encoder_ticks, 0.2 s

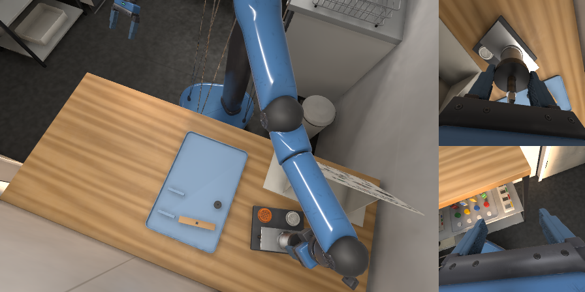R joints 21 -24 125 37 -75 124, 402 -199 964, 58 40 -71, 56 -83 -1, 94. L joints 83 58 41 0 -99 -167, 165 858 1073, 0 0 -100, 100 9 0, 59. Torso joints 778. Base. Camera 387 687 1761, -19 -27 -95, -91 42 6
2283,1775,3473,2467,1196,3462,94,2987,2708,2519,2050,918,143,59,778,0,0,2048

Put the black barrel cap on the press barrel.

2285,1776,3472,2468,1195,3461,94,2987,2706,2525,2050,914,143,70,778,0,0,2048
